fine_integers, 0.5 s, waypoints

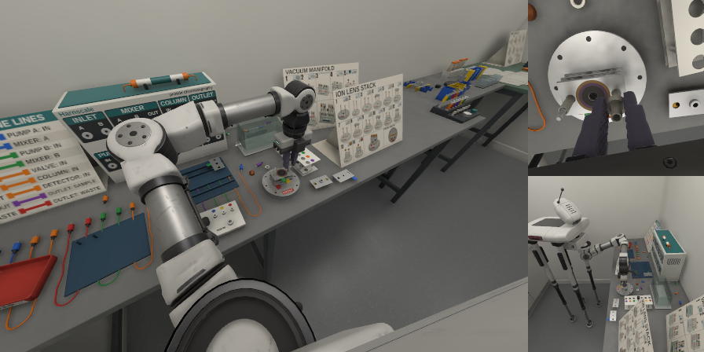R 664 -225 103, 0 0 -100, 24 -97 0, 18. Base. Camera 248 -21 506, 67 -18 -71, -26 -96 0
66387,-22474,10341,-31163,-3757,-32,1753,0,0,0

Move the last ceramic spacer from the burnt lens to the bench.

67076,-22424,14014,-31161,-3726,-31,0,-40,24,3
